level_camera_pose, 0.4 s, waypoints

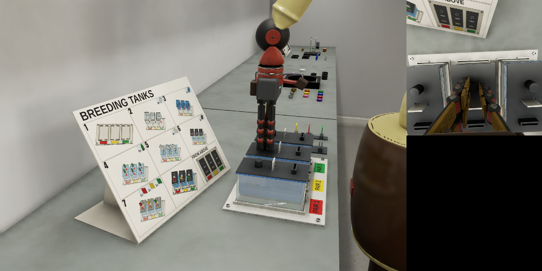R 167 364 945, 0 100 1, 31 -1 95, 17. Base. Camera 479, 0 34 94, 100 1 0
R542591486500600501531499595017 B500500500

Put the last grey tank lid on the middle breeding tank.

R542591486500600501531499595032
